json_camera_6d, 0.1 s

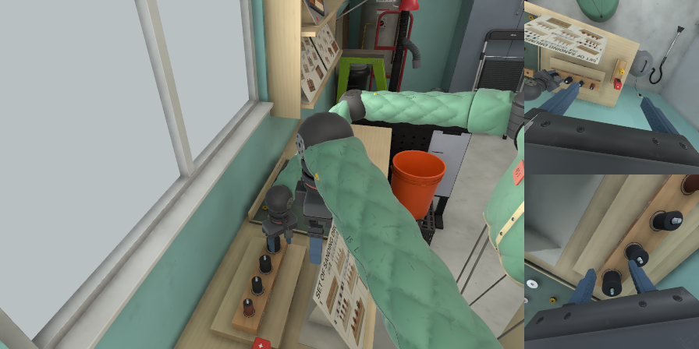R 64 244 1156, 5 81 59, -86 33 -38, 58. L 111 114 637, 7 80 59, -26 58 -77, 110. Base. Camera 1058, -6 -80 -59
{"right": {"position": [0.064, 0.244, 1.156], "rotation": [0.503, 0.485, -0.715, -0.863, 0.334, -0.380], "gripper": 0.058}, "left": {"position": [0.111, 0.114, 0.637], "rotation": [0.964, 0.101, -0.247, -0.258, 0.585, -0.769], "gripper": 0.110}, "base": [0.000, 0.000, 0.000]}

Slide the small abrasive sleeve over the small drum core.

{"right": {"position": [0.090, 0.215, 1.192], "rotation": [0.526, 0.475, -0.706, -0.848, 0.357, -0.391], "gripper": 0.058}, "left": {"position": [0.111, 0.114, 0.637], "rotation": [0.964, 0.101, -0.247, -0.258, 0.585, -0.769], "gripper": 0.110}, "base": [0.000, 0.000, 0.000]}
